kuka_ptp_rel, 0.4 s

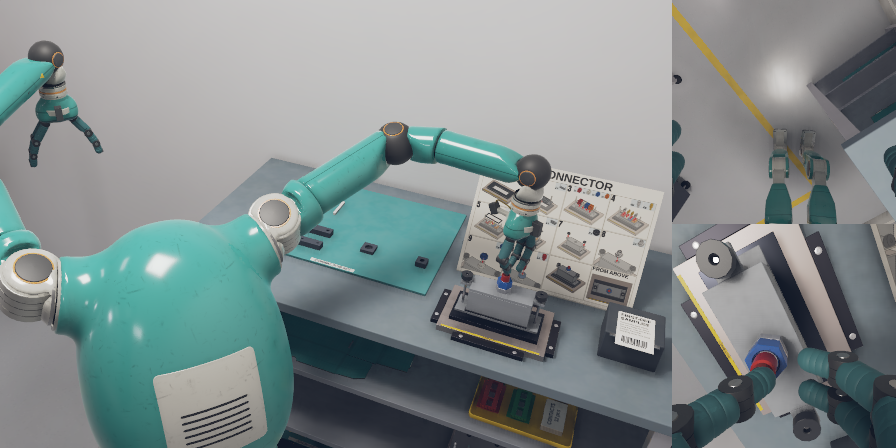R joints 135 99 73 74 69 91 104, -136 -705 158, 0 1 -100, 28 -96 -1, 14, tips 0 -14 143, 12 17 147, -12 17 146. L joints 129 45 -75 64 -71 108 -40, 553 99 273, 0 0 -100, 0 -100 0, 126, tips 0 75 145, 12 -74 147, -12 -74 147. Torso joints 435. Base. Camera -999 208 1031, 73 -40 -55, -46 -89 4

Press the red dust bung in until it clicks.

R: PTP_REL {A1 -0.62, A2 -0.14, A3 -1.67, A4 -0.31, A5 0.69, A6 2.18, A7 -0.32}
R: GRIP(29.5)
R: SET_thumb({thumb_x 0.0, thumb_y -7.8, thumb_z 1.2})
R: SET_index({index_x 0.0, index_y 2.6, index_z 0.0})
R: SET_middle({middle_x 0.0, middle_y 2.6, middle_z 0.0})
L: PTP_REL {A1 -0.06, A2 0.18, A3 0.02, A4 0.13, A5 0.02, A6 -0.03, A7 -0.05}
